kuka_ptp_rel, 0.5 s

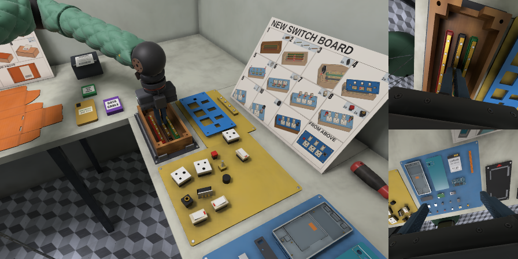R joints 93 60 -83 113 -86 97 -126, 703 -314 234, 0 0 -100, 0 -100 0, 110. L joints 81 68 -94 130 -101 82 -28, 574 310 37, 0 0 -100, 100 0 0, 6. Torso joints 615. Base. Camera 459 -243 489, 28 69 -67, 90 -42 -6

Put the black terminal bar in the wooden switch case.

L: PTP_REL {A1 -0.05, A2 -0.32, A3 0.02, A4 -0.01, A5 -0.06, A6 0.04, A7 0.30}
L: GRIP(0.2)
